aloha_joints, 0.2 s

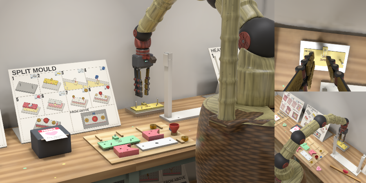R joints 8 54 18 56 1 52 -11, 790 -108 95, 1 1 -100, 4 -100 -1, 32. Torso joints 262. Camera -741 958 604, 80 -54 -26, -56 -83 -1
[0.145, 0.938, 0.308, 0.982, 0.009, 0.901, -0.196, 0.24, 0.262]

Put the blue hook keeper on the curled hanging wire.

[0.096, 0.826, 0.347, 1.087, 0.007, 0.869, -0.106, 0.24, 0.262]
